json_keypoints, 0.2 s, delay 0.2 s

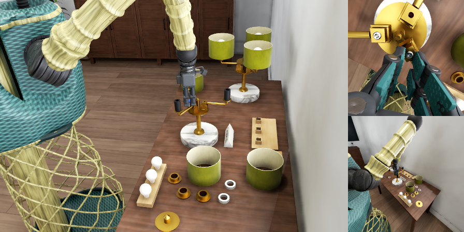R 584 -268 222, 0 0 -100, -43 -90 0, 15. Base. Camera 0 -1370 937, 35 77 -53, 89 -46 -7
{"arm": {"points": [583.6, -267.8, 342.5, 591.2, -252.2, 222.4, 575.9, -284.2, 222.5]}, "base": [0.0, 0.0, 0.000]}

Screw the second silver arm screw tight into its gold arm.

{"arm": {"points": [583.1, -283.7, 340.6, 575.4, -267.4, 220.6, 589.7, -299.9, 220.6]}, "base": [0.1, 0.0, 0.000]}
